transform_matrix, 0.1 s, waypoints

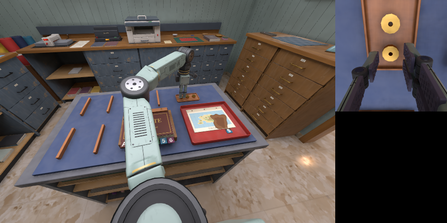R 834 -205 901, 0 0 -100, -100 1 0, 36. Base. Camera 236 -13 1349, 70 -11 -71, -16 -99 0
matrix: -0.007 -1.000 -0.003 0.834 -1.000 0.007 -0.001 -0.205 0.001 0.003 -1.000 0.901; gripper: 0.036
base: 0.000 0.000 0.000

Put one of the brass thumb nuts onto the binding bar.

matrix: 0.002 -1.000 -0.005 0.835 -1.000 -0.001 -0.005 -0.205 0.005 0.005 -1.000 0.884
base: 0.001 0.000 -0.001
